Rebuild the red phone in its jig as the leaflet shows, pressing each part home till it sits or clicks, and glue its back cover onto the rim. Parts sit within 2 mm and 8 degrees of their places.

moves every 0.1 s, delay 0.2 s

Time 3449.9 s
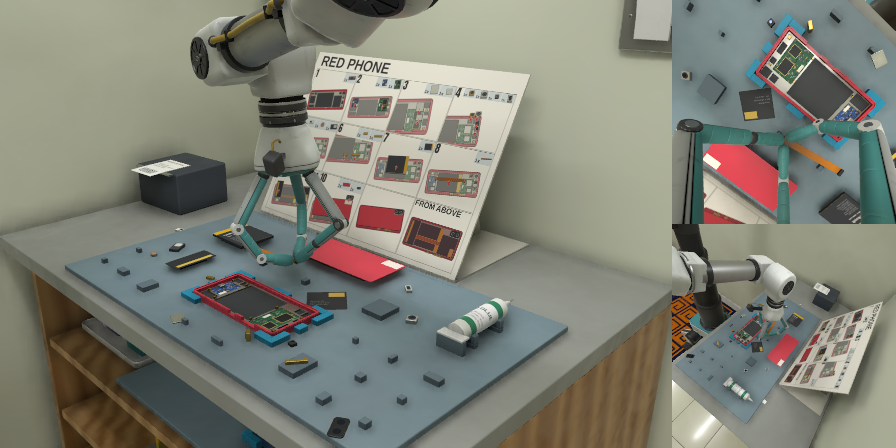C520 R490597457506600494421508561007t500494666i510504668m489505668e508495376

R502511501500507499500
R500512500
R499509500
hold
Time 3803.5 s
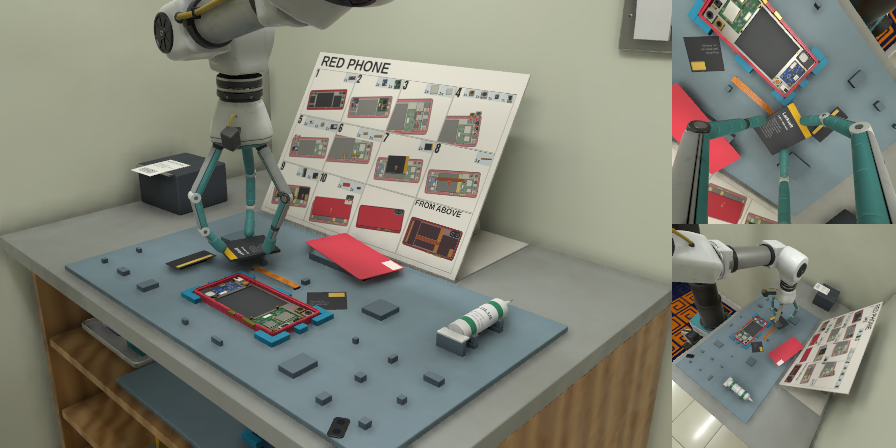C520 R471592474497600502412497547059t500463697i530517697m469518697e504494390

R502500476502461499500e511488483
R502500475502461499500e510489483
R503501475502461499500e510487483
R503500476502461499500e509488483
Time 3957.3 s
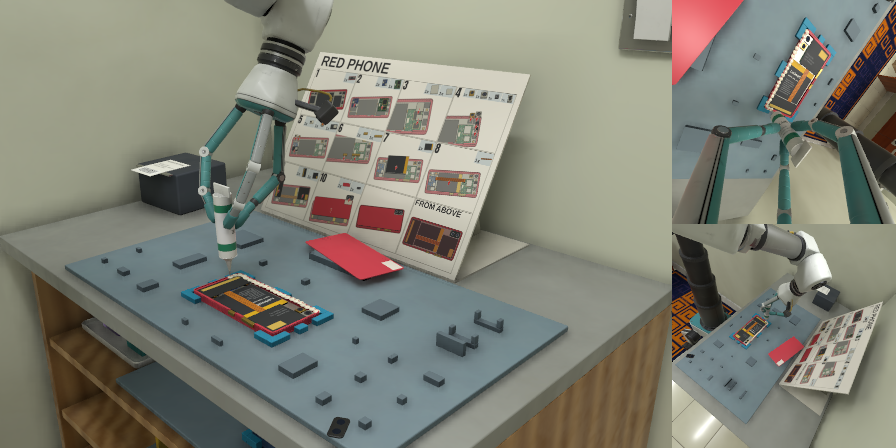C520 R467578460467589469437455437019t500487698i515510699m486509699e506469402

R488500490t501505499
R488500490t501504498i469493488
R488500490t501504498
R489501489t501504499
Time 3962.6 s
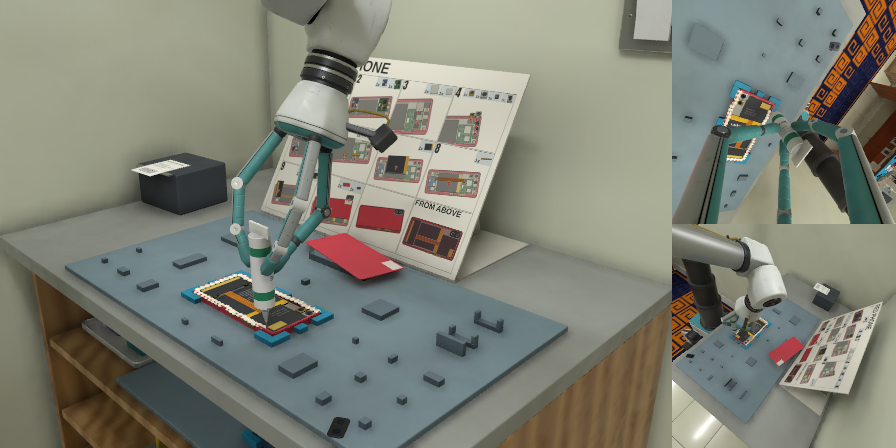C520 R483578425467589469437455437019t500487697i515510699m486509698e518464369

R505500502t501505499
R506501505t501505499
R506501508t501504499
R507500509t501504498
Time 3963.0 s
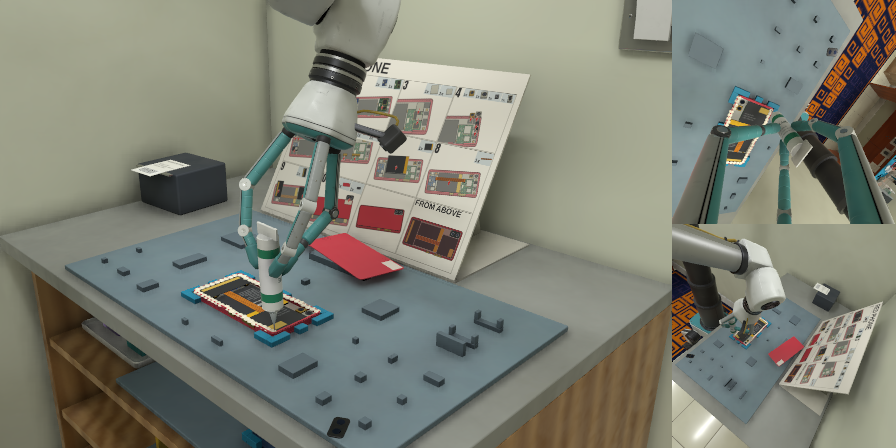C520 R486578424467589469437455437019t500487698i515510699m486509698e518464367

R508500509t501504498
R508500509t501504499
R508500509t501504499
R508500509t501504499
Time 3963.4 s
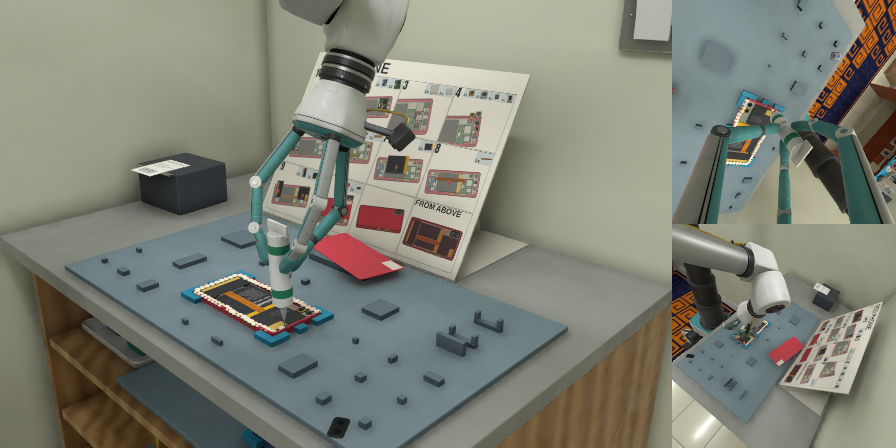C520 R489578426467589469437455437019t500487697i515510699m486509698e518464369

R508500509t501504499e497502515
R508500509t501504499
R508500510t501504499
R508500509t501505499
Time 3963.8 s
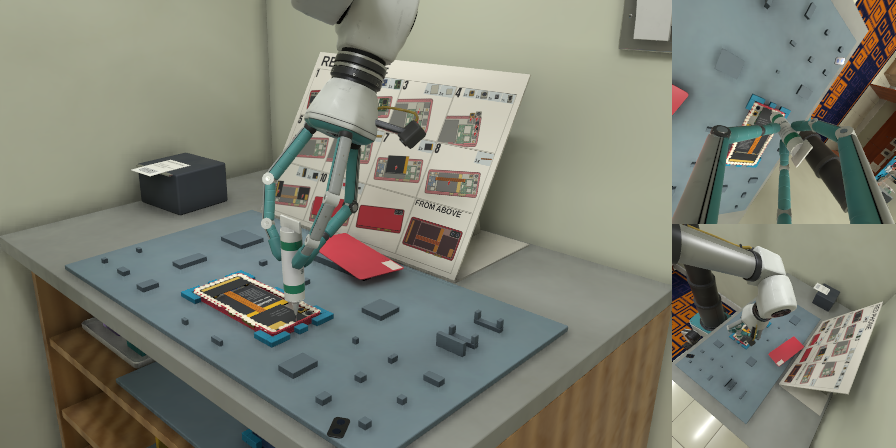C520 R492578430467589469437455437019t500487697i515510699m486509698e517465372

R508500509t501505499
R507500508t501504499
R506500507t501504499
R504500506t501504499
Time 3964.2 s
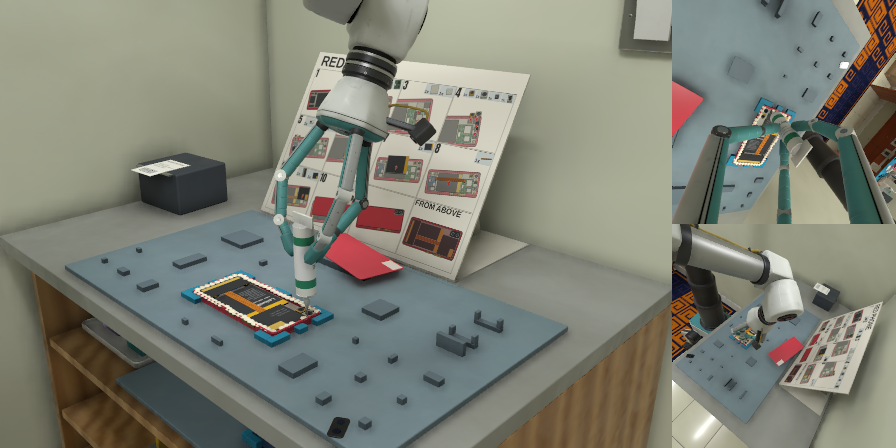C520 R495578433467589469437455437019t500487698i515510699m486509698e517465375

R502500505t501504499
R500500504t501504498
Rt501504498
R498497501t501504499
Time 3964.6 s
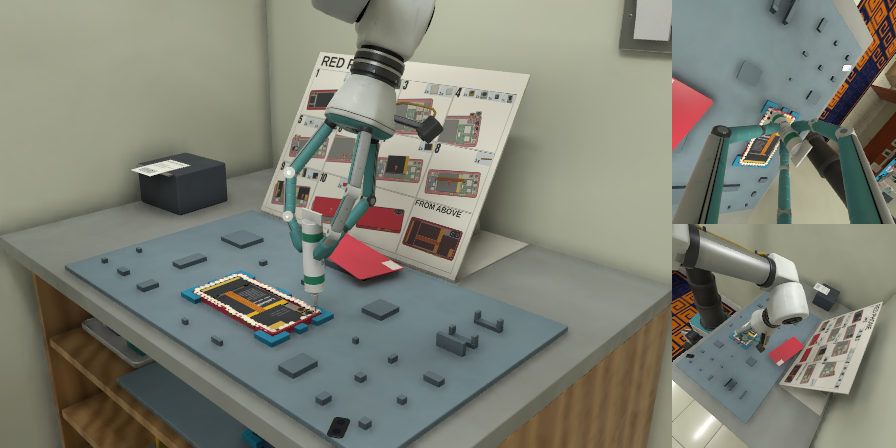C520 R497578435467589469437455437019t500487698i515510699m486509698e516465377

R498491500t501504499
R498486500t501504499
R498484499t501504499
R498487499t501504499
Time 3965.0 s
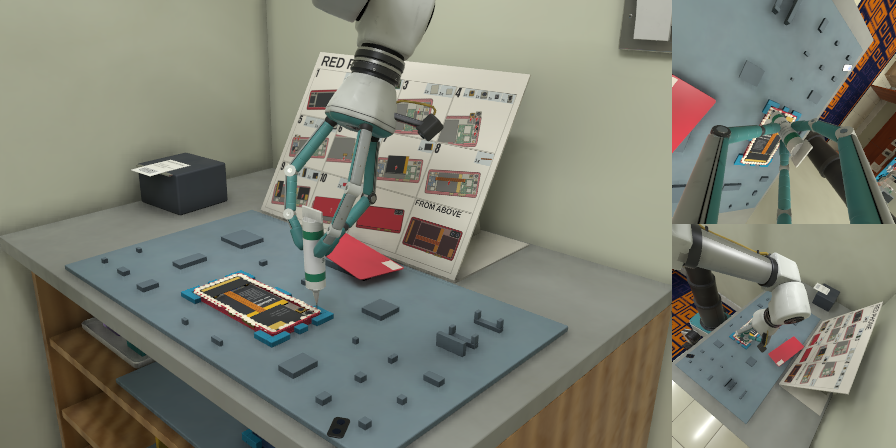C520 R497577436467589469437455437019t500487697i515510699m486509698e516465378

Rt501504499
Rt501504499
Rt501505499
Rt501505499
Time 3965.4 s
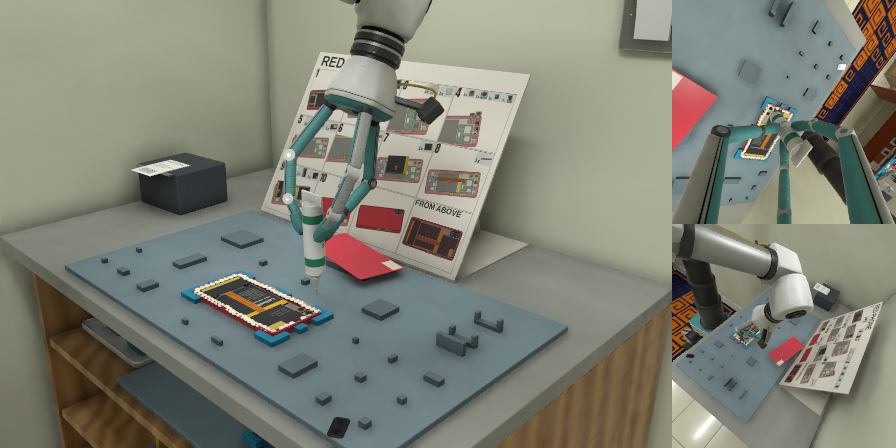C520 R497573436467589469437455437019t500487697i515510699m486509698e517463376

Rt501504499
Rt501504499
Rt501504499
Rt501504499
Rt501504498
Rt501504498
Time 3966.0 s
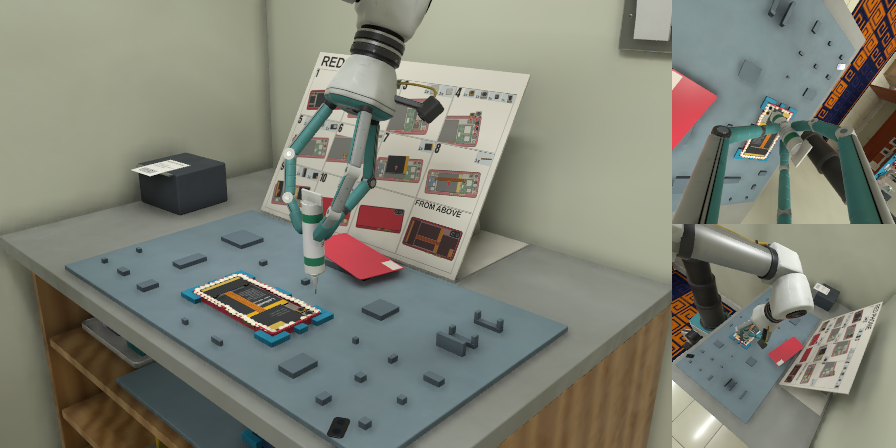C520 R497572436467589469437455437019t500487698i515510699m486509698e517463376

Rt501504499i469492487
Rt501504499
Rt501504499
Rt501505499
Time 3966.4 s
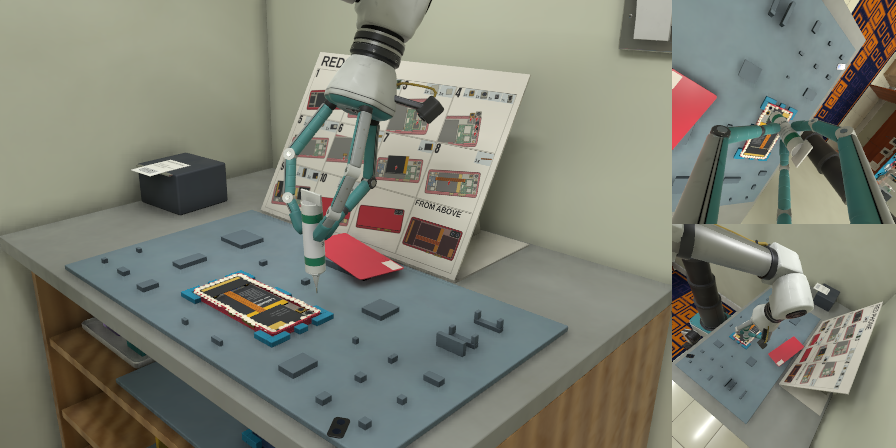C520 R497573436467589469437455437019t500487697i515510699m486509698e517463376

Rt501505499
Rt501504499
R499501499t501504499
R501504497499500500500t501504499e498503507
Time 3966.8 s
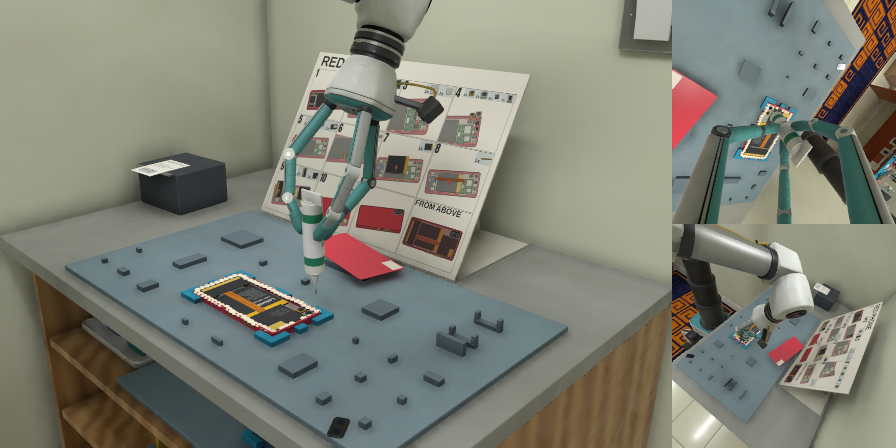C520 R497573436467589469437455437019t500487698i515510699m486509698e517463376

R501507495t501504499e498505508
R501511496t501505498e497507510
R500511498t501505498
R499511499500500500500t501504499
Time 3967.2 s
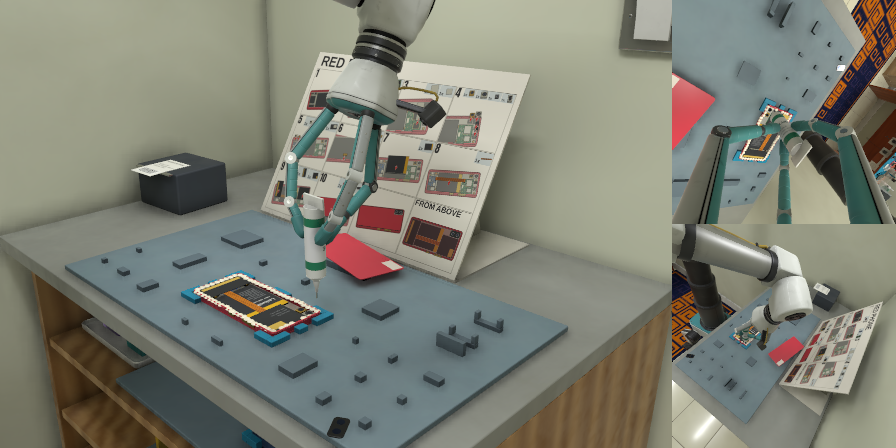C520 R497574435467589468437454437019t500487698i515510699m486509698e517463376

R498508499t501504499
R498506499t501504499
R498504499t501505499
R497502498t501505499
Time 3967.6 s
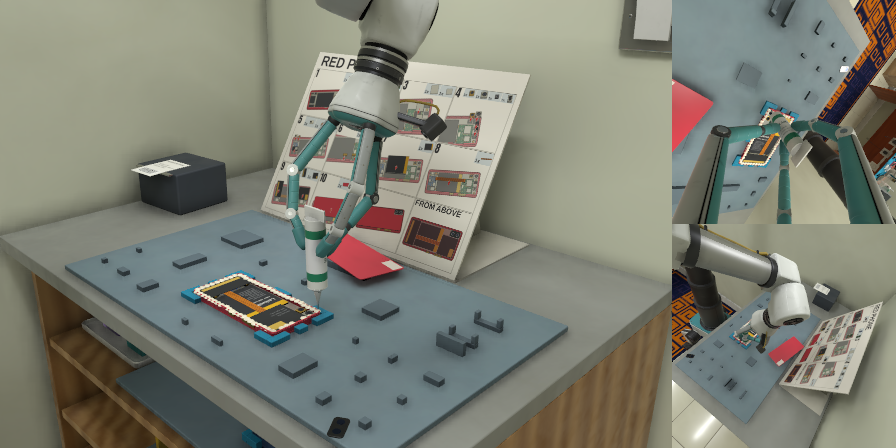C520 R498577435467589468437454437019t500487698i515510699m486509698e516464377

R496501498t501504499
R495500496t501504498
R494500495t501504498
R494500495t501504499
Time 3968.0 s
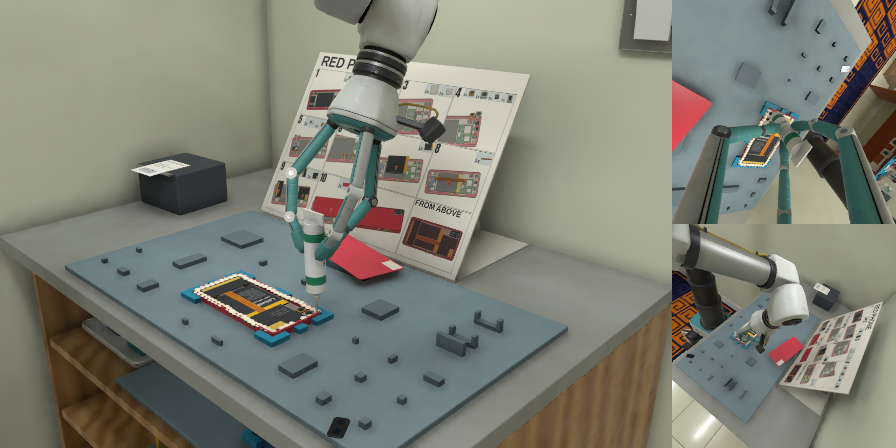C520 R497578434467589468437454437019t500487698i515510699m486509698e516465377

R494500495t501504499
R494500495t501504499
R494500495t501505499
R494500495t501505499
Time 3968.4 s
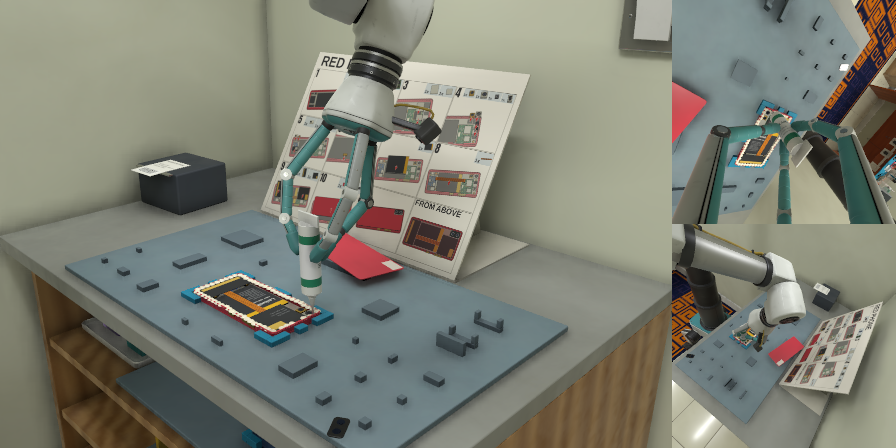C520 R496578433467589468437454437019t500487697i515510699m486509698e517465376

R494500495t501504499
R494500495t501504499
R493500495t501504499
R493500495t501504499
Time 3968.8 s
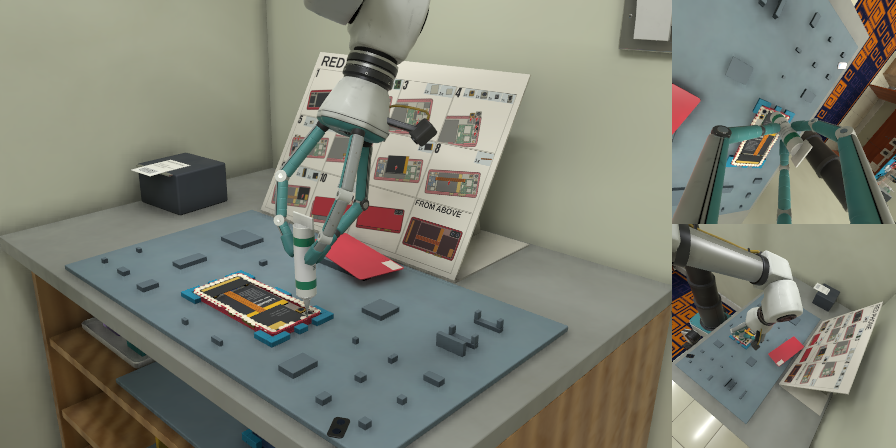C520 R494578431467589468437454437019t500487698i515510699m486509698e517465374

R493501495t501505499
R494501495t501505499
R494501495t501504498
R494500495t501504498
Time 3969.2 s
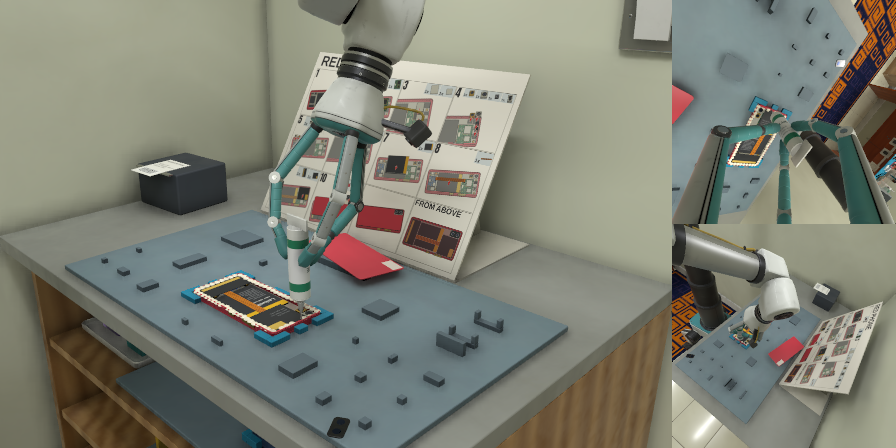C520 R493578430467589468437454437019t500487698i515510699m486509698e517465373

R494500495t501504499
R494500495t501504499
R494500495t501504499
R493500495t501504499
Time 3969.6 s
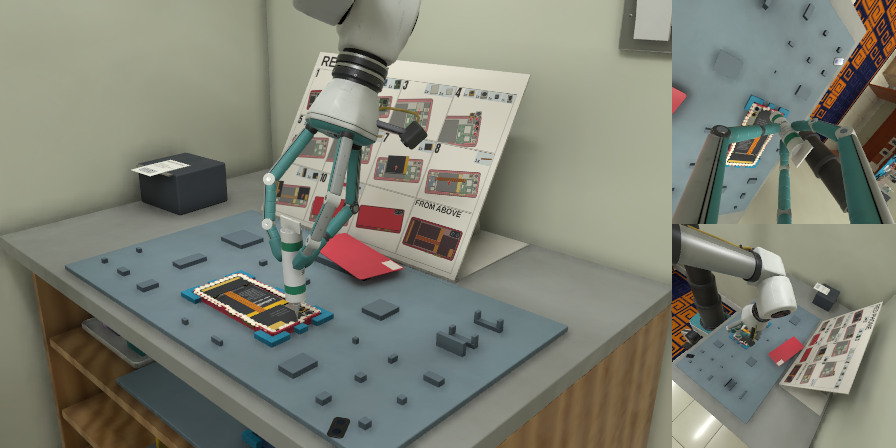C520 R491578428467589468437454437019t500487697i515510699m486509698e517465372

R494501495t501504499
R494501495t501505499e500499502
R494501495t501505499
R493500495t501504499
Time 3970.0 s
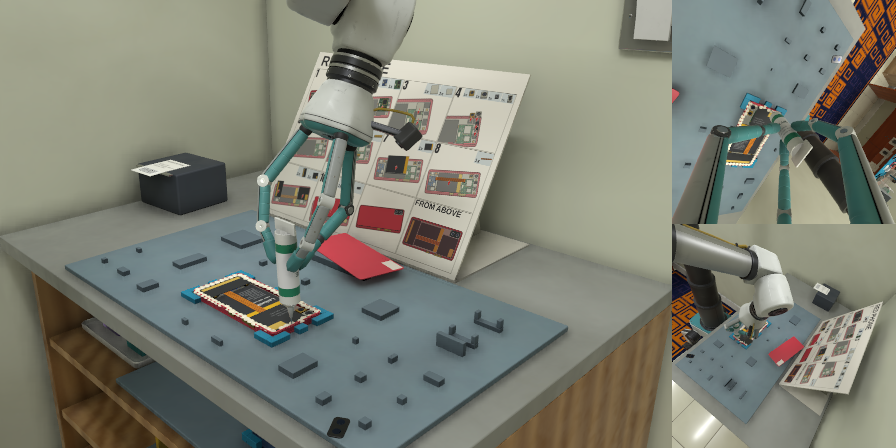C520 R490578427467589468437454437019t500487697i515510699m486509698e518465370

R494500495t501504499
R493500495t501504499
R494501495t501504499
R493501495t501504499
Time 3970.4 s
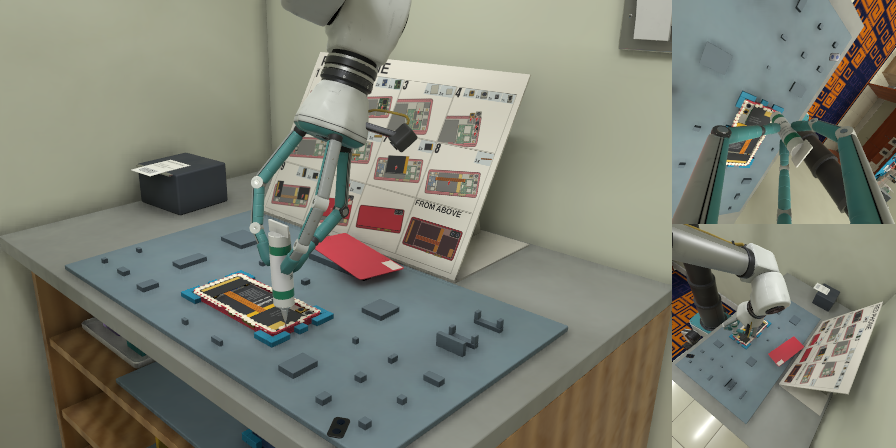C520 R488578425467589468437454437019t500487698i515510699m486509698e518464370

R494501495t501504499
R493500495t501504499
R494500495t501504499
R495500496t501504499
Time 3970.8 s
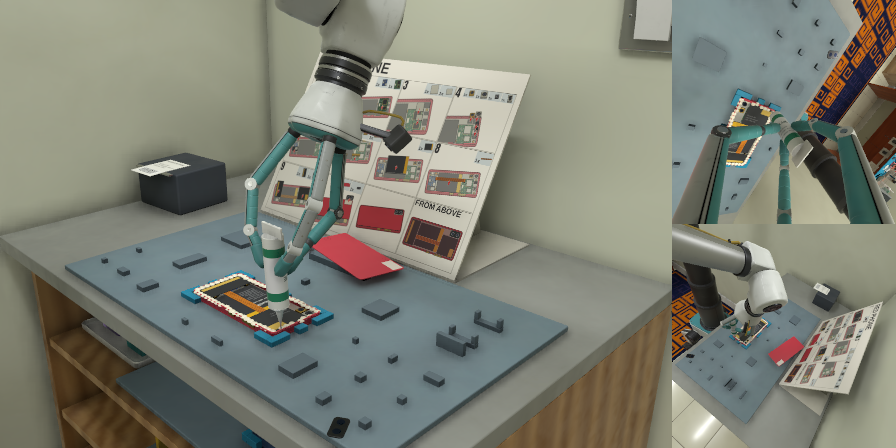C520 R487578424467589468437454437019t500487698i515510699m486509698e518464368

Rt501505499
Rt501505499
R498497499t501505498
R498491499t501504498
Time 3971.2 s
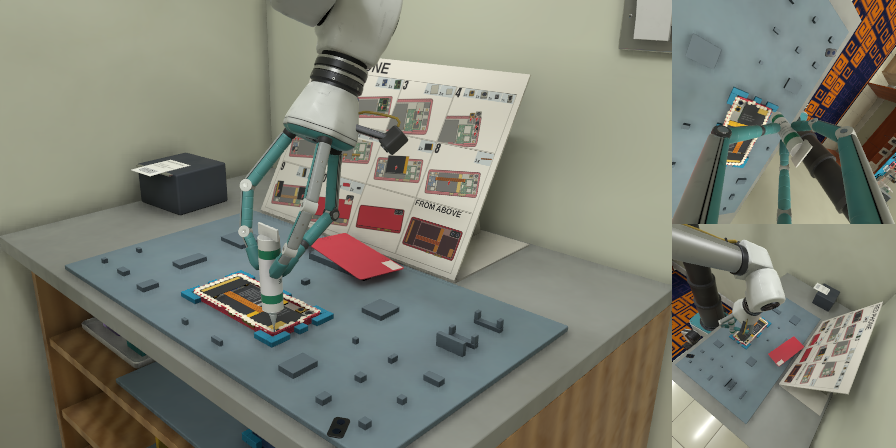C520 R486578423467589468437454437019t500487698i515510699m486509698e518464367

R498486500t501504498
R498485500t501504499
R498488500t501504499
Rt501504499
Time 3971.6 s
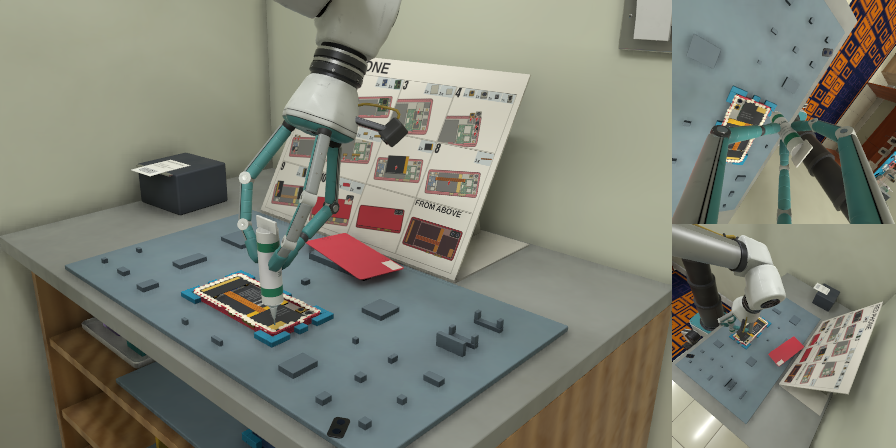C520 R485575423467589468437454437019t500487697i515510699m486509698e519463366

Rt501505499
Rt501505499
Rt501504499
Rt501504499
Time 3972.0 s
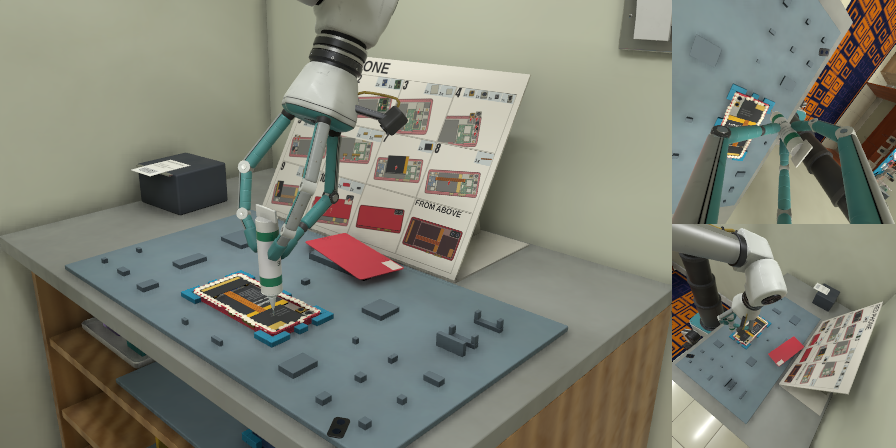C520 R485573423467589468437454437019t500487698i515510699m486509698e519461366

Rt501504499
Rt501504499
Rt501505499
Rt501505499
R499500499t501505498
R502500499502500498500t501504498
R507499498505500495500t501504498
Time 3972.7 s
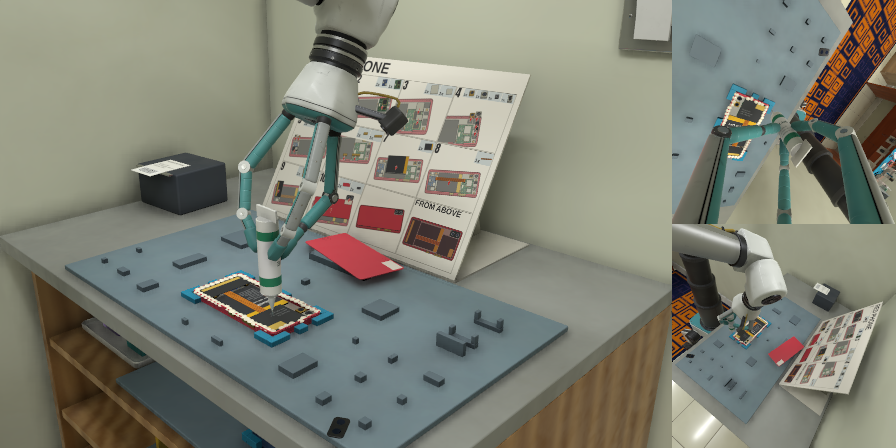C520 R485573423467589468437454437019t500487698i515510699m486509698e519461366

R514499497509500491500t501504499
R520500496513500487500t501504499e502492471
R524500496516500484500t501504499
R526500496517500482500t501505499
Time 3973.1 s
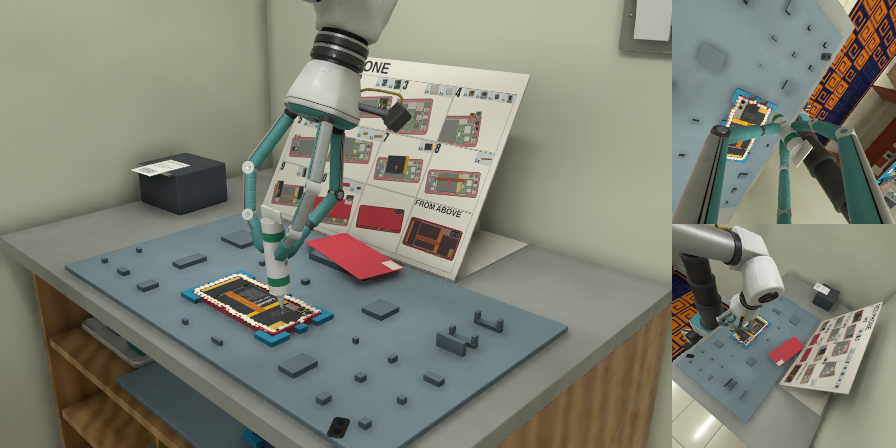C520 R488573423471591472435460435019t500487697i515510699m486509698e519461362

R527500496518500481500t501505499
R527501496518500481500t501504499
R527501496518500481500t501504499
R527502495518500482500t501504499
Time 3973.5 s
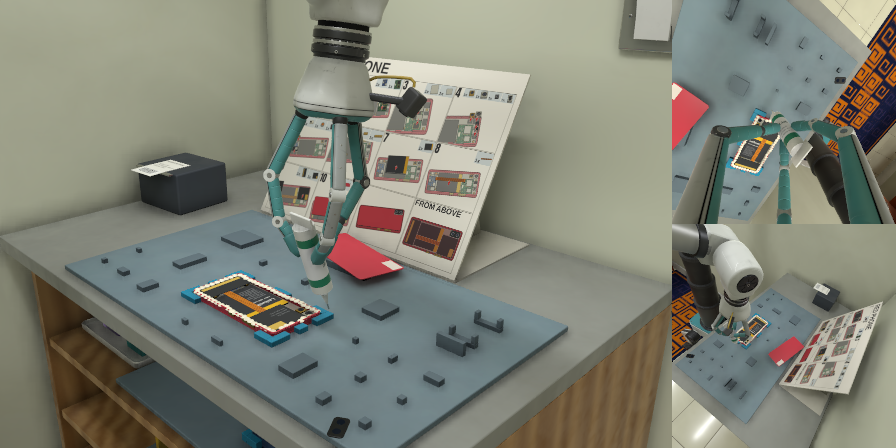C520 R498573423489599490430485430019t500487698i515510699m486509698e519459348

R527502495518500482500t501504499
R527503495519500482500t501505499
R527503496519500481500t501505499e487517461
R527503496519500481500t501504498
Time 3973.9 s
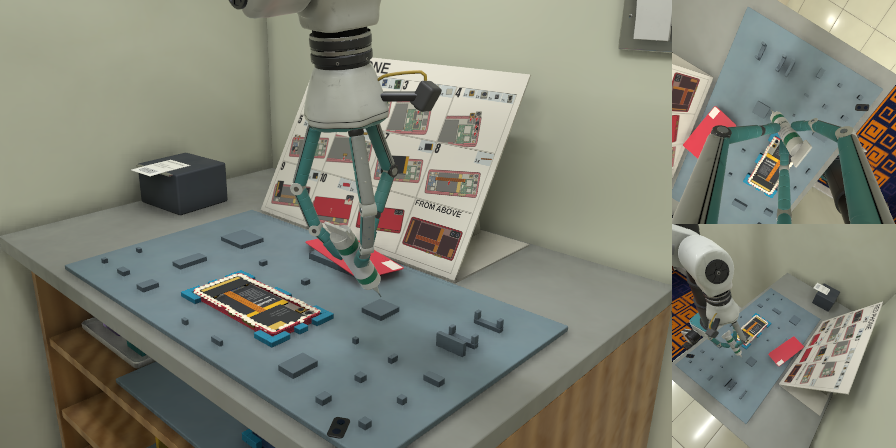C520 R510574423510599511430514430019t500487698i515510699m486509698e517461333

R528503496518500481500t501504498
R528504496518500481500t501504499
R528504496518500481500t501504499
R528505496519500481500t501504499
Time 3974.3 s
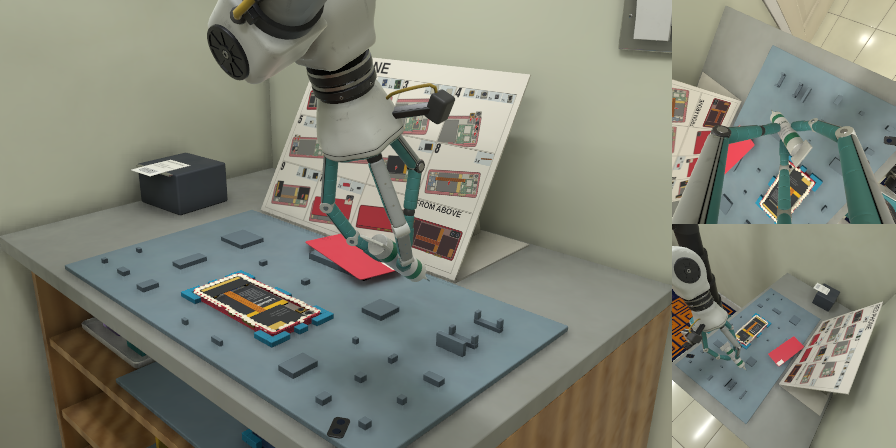C520 R521574423530590531435543437019t500487697i515510699m486509698e513466320

R528505496519499481500t501505499
R528508496518499481500t501504499
R525518497516499483500t501504499
R521528498514499485500t501504499
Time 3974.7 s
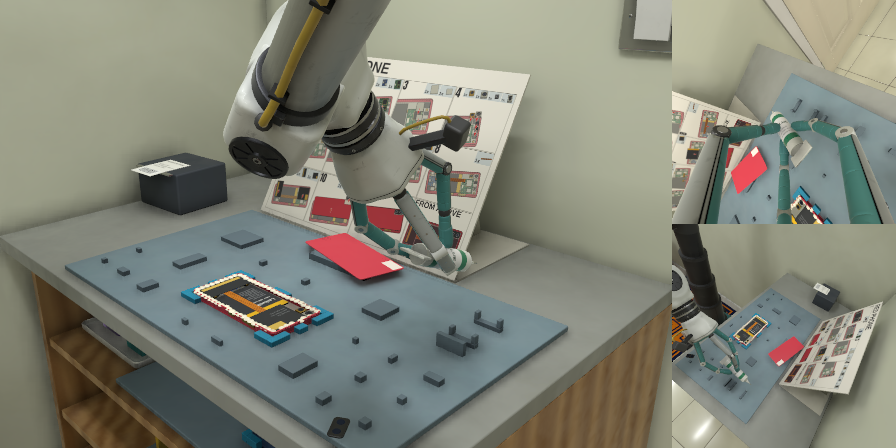C520 R532574423548574548447567449019t500487698i515510699m486509698e510470314

R513535499510499490500t501504499
R505535500t501504499
R500529500t501504498
R498522501t501504498e503513517
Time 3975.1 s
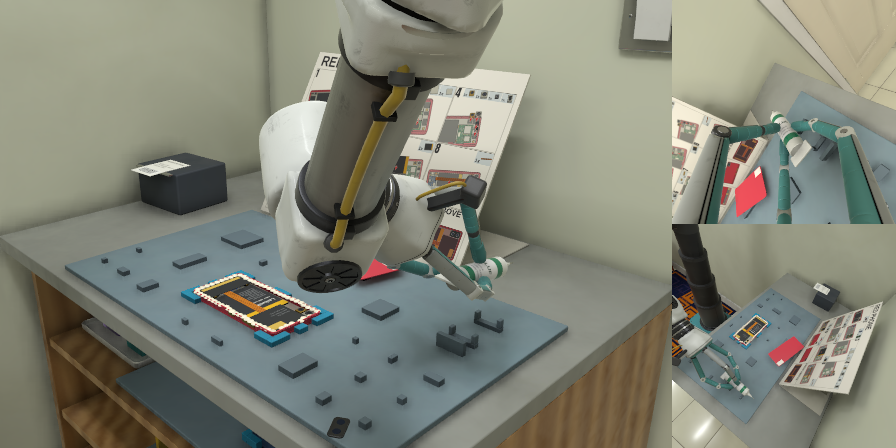C520 R541581423559556559460583460019t500487698i515510699m486509698e510477317

R499517500t501504499e503509515
R499515500t501504499
R499513500t501504499
R498511500t501504499
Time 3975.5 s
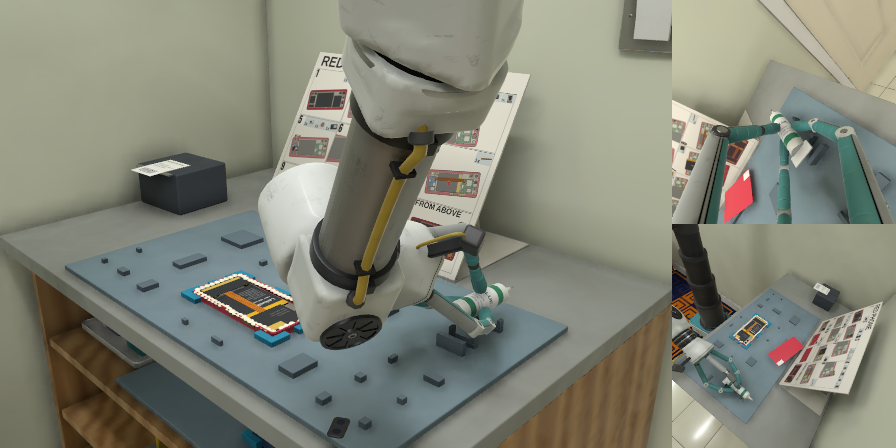C520 R541589423559554560462584462019t500487697i515510699m486509698e510482322

R498507500t501504499
Rt501503499i477492491m521493492
Rt500501500i492498498m508498498
Rt500499500i500501500m500501500
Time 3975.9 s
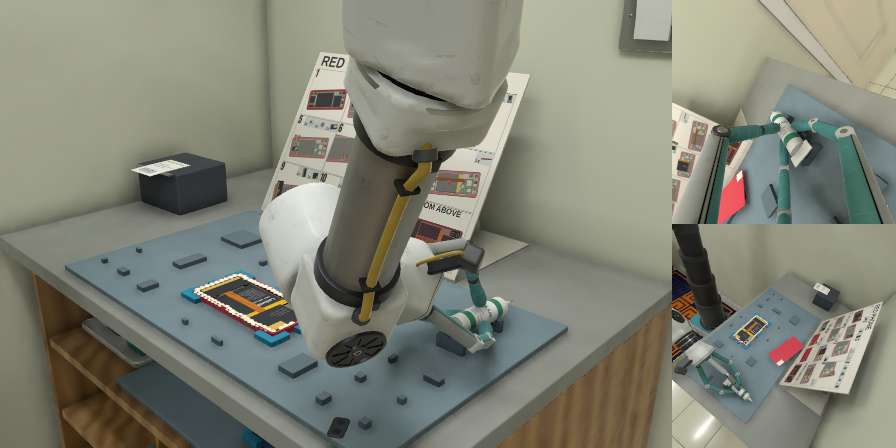C520 R542593423559554560462584462019t500487697i515510699m486509698e510484324

Rt500499500i501501500m499501500
Rt500498500i501501500m499501500
Rt500497500i501501500m499501500
Rt500493501i504502500m496503500
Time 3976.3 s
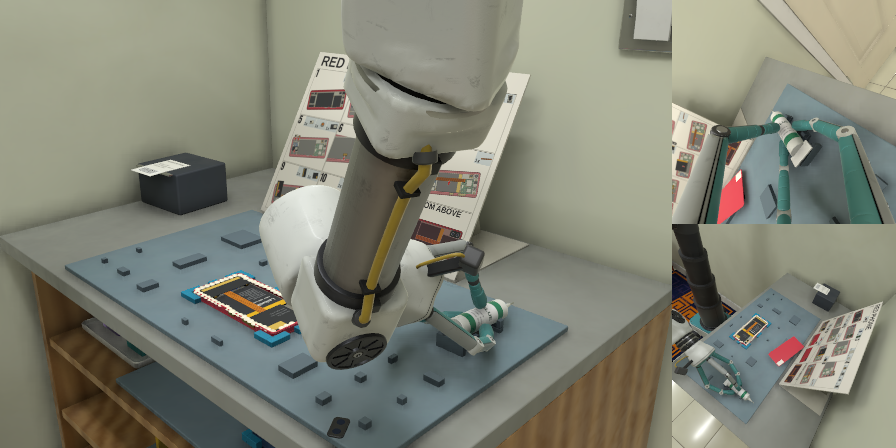C520 R542594423559554560462584462022t500486698i517511699m484509699e510484324

Rt500491501i506503500m494504500
Rt500492501i505502500
Rt500495501
Rt500497501m499500500
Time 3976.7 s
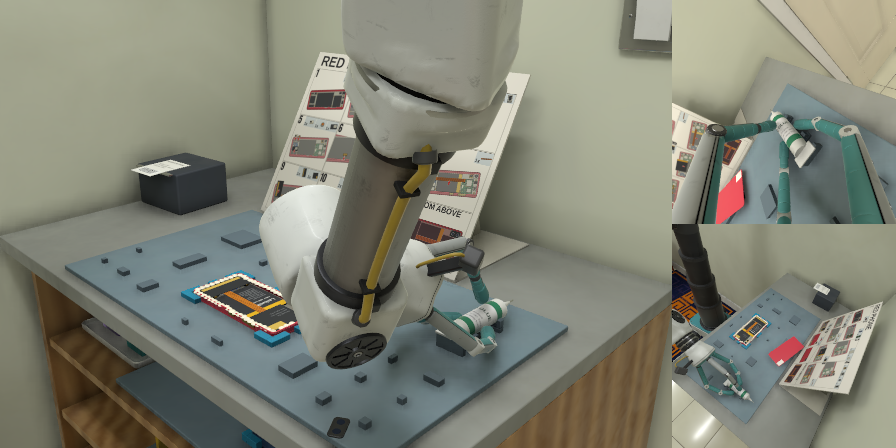C520 R542594423559554560462584462034t500478698i521513699m480512699e510484324

Rm499500500
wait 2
R498496500
R498491500
R499484500
R499481499
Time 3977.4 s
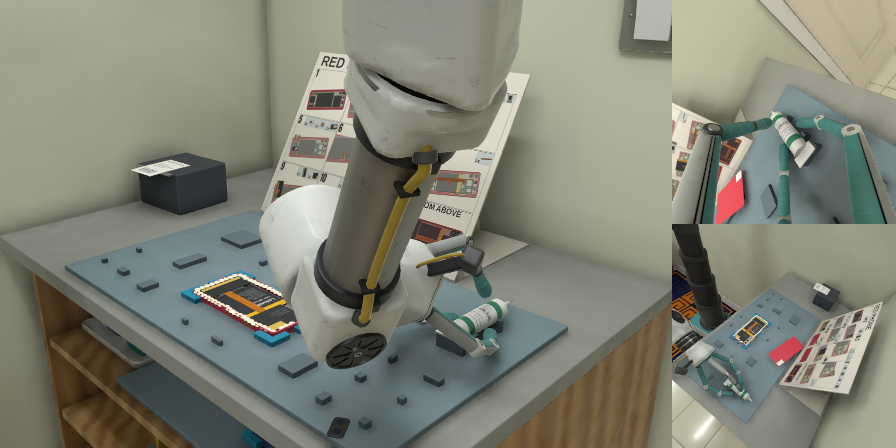C520 R542593423559554560462584462042t500473700i524514699m477514699e510484324

R499483499
R498487500
hold
hold
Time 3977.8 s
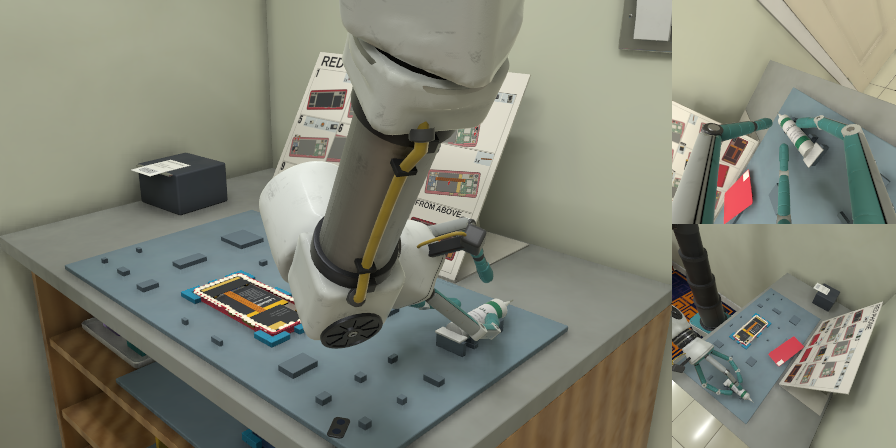C520 R542588423559554560462584462042t500473700i524514699m477514699e510481321

R498499500
hold
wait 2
R497493502500500501500t500497500i502501500m498501500
R495487506499500503500t500491500i507504500m493504500
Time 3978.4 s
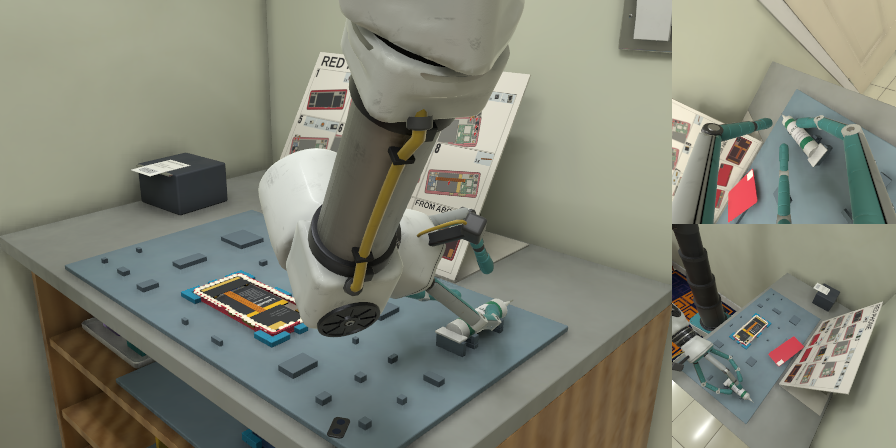C520 R542586423559554560462584462042t500473700i524514699m477514699e510480320

R488485519495502508500t500487500i512506500m488507500
R480489533491503514500t500484500i514508500m486508500
R473493546487504518500t500484500i515508500m485509500e514496537
R470496551485504521500t500488500i511507500m489507500e517494550
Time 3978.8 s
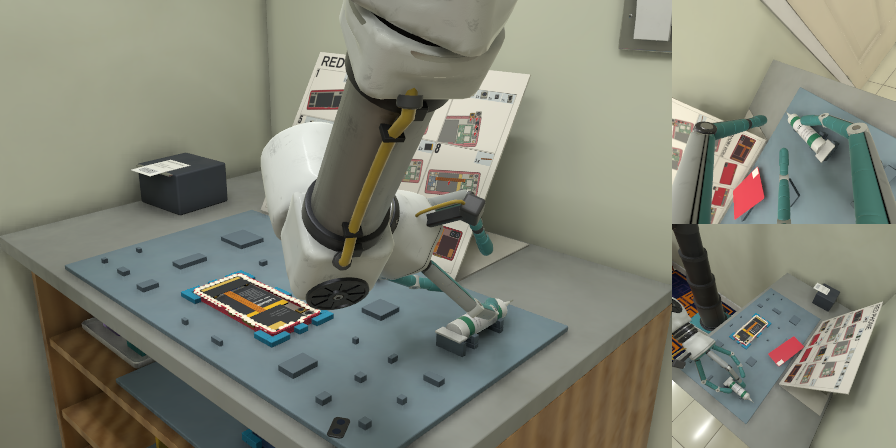C520 R540583426557558558457581460064t500461700i533519700m467519699e510478319

R468497552484504522500m493504500e518491561
R468497551483505522500e517487568
R468497551483505522500i501500500e514484575
R468497551482506521500
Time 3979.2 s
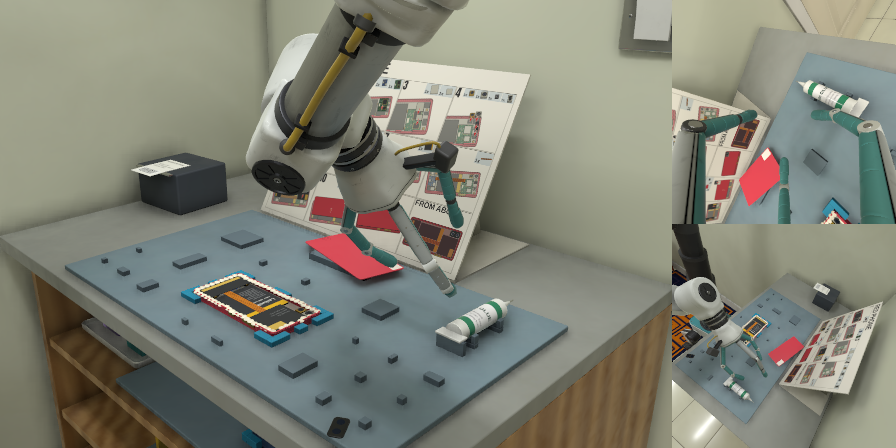C520 R530583442543579544438562451094t500447700i546527700m454527699e515476332

R468498551482506521500
R468498551482507520500
R469498551482507520500
R470499550482507519500
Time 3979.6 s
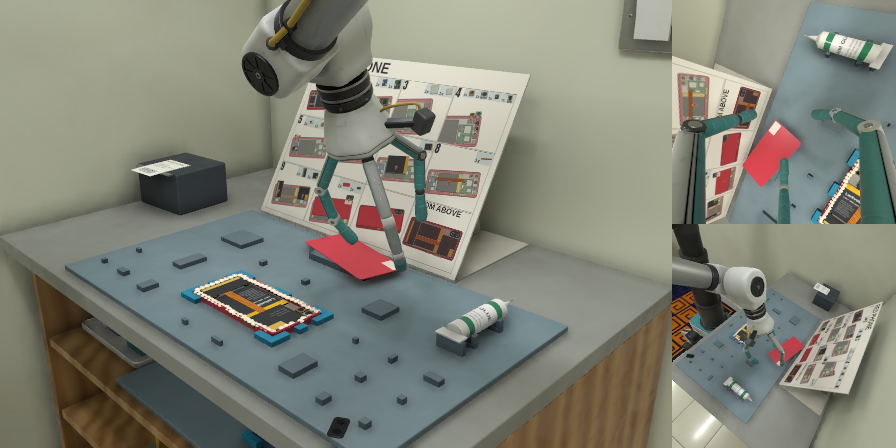C520 R519583458524594525423535446094t500447700i546527700m453527699e518471357

R473505543484506517500
R477511534487504514500
R484515520
R491516508496502504500
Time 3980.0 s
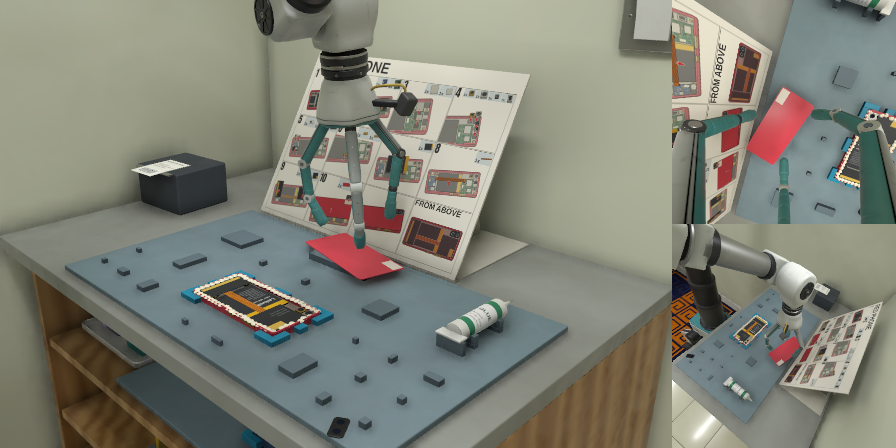C520 R509584472505600505415507448095t500447700i546527700m453527699e514468384

R496511501499501501500
hold
R499502499
hold
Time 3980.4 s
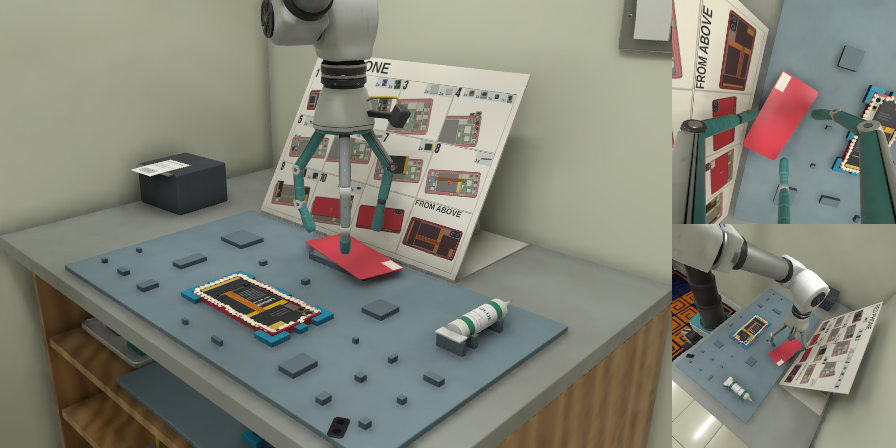C520 R505588476500600500414500449095t500447700i546527700m453527699e510471393

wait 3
R497504501t500498500i502501500m498501500
R496508503
R495512504500501500500t500498500
R495512504
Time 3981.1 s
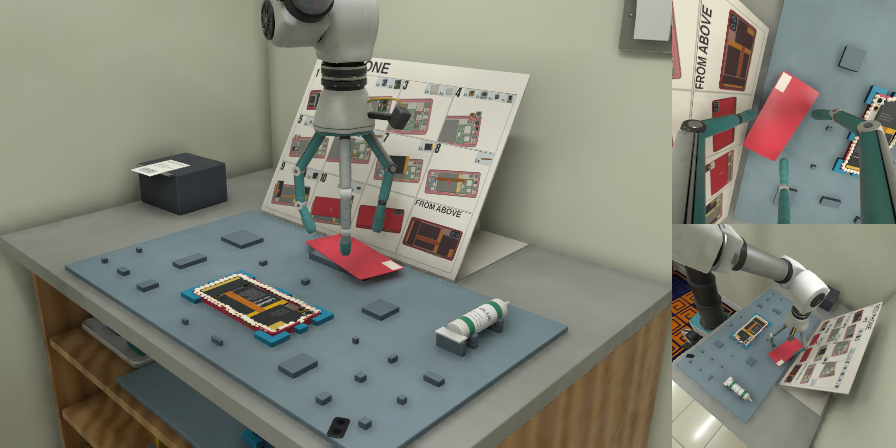C520 R505589476500600500414500449095t500446700i547527700m453527699e510472393

R496511503
R497510501
R498509500
R498508499
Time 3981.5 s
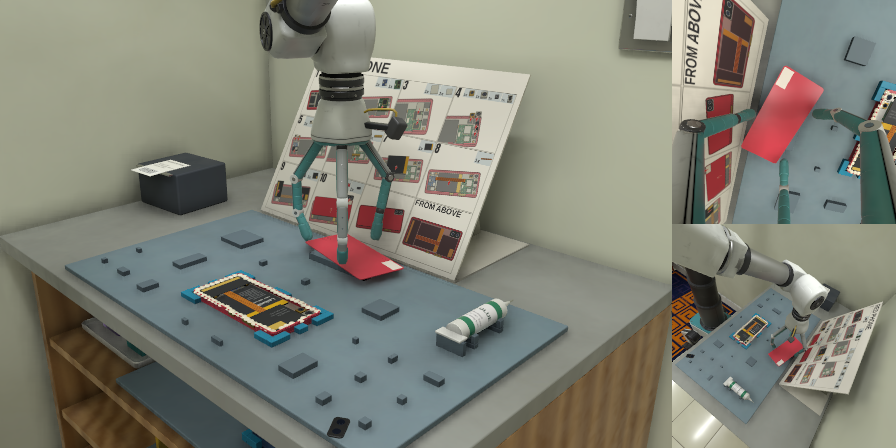C520 R504593477500600500414500450098t500444700i548528700m452528699e508474396

Re496504506
hold
hold
hold
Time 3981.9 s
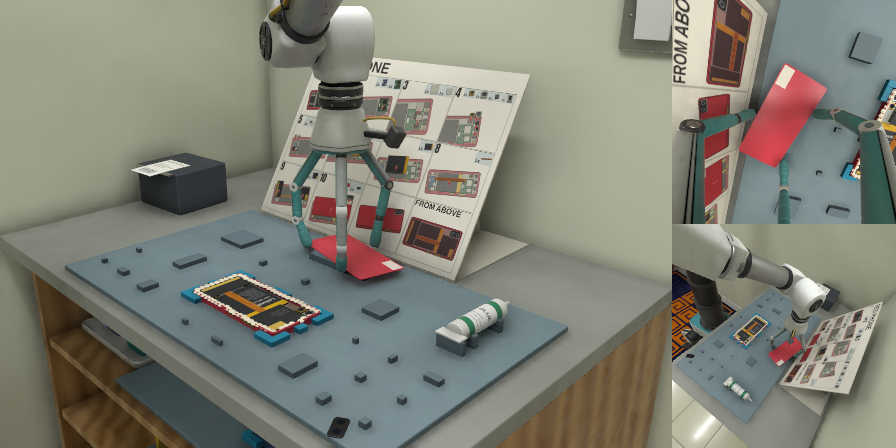C520 R504595477500600500413500450098t500444700i548528700m452528699e507476396

hold
Rt500501500i498499500m502499500
Rt500506500i493496500m508496500
Rt500502500i498499500m502499500
Rt500503500i496498500m504498500
